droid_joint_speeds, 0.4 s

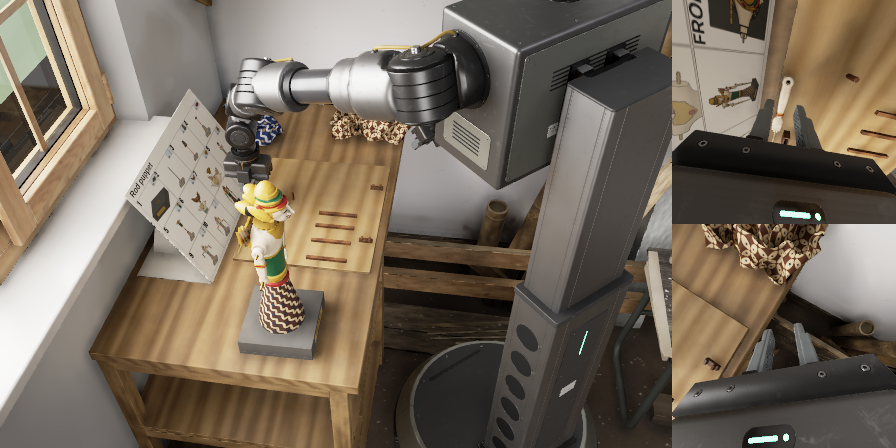R joints 28 22 -70 95 -4 -73 -105, 510 -100 821, 57 0 -82, 0 -100 0, 29. L joints 72 23 -125 44 -47 15 -99, 601 370 804, 0 0 -100, -67 -74 0, 29. Torso joints 872. Base. Camera -650 837 1941, 63 -36 -69, -53 -85 -5

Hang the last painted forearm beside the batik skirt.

[0.00, 0.00, 0.00, 0.00, 0.00, 0.00, 0.00, 0.74, -0.14, -0.14, -0.08, -0.33, 0.06, 0.17, -0.06, 0.74, 0.000, 0.000, 0.000, 0.000]
